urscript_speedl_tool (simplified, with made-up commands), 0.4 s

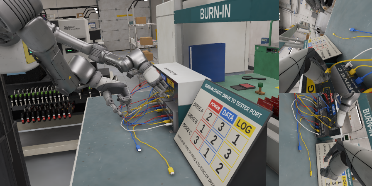R -79 314 855, 41 82 -40, 70 0 72, 14, tips 15 29 134, 17 72 135, 7 47 80, -11 43 71. L 96 340 1116, 58 81 12, -18 -1 98, 4, tips 16 -36 135, 17 -64 135, 7 -49 67, -11 -46 60. Base. Camera 523, -2 28 96, 100 7 0

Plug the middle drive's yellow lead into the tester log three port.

right: speedl(in_tool([0.000, 0.000, 0.000, 0.00, 0.00, 0.00]), a=5)
right: rq_move(219)
right: set_thumb([0.000, 0.000, 0.000])
right: set_index([0.000, 0.000, 0.000])
right: set_middle([0.000, 0.000, 0.000])
right: set_ring([0.000, 0.000, 0.000])
left: speedl(in_tool([-0.006, 0.003, 0.002, -0.01, 0.00, -0.02]), a=5)
left: rq_move(255)
left: set_thumb([0.002, -0.004, 0.000])
left: set_index([0.000, 0.000, 0.000])
left: set_middle([0.000, 0.000, 0.000])
left: set_ring([0.000, 0.000, 0.000])
set_base([0.000, 0.000, 0.000])
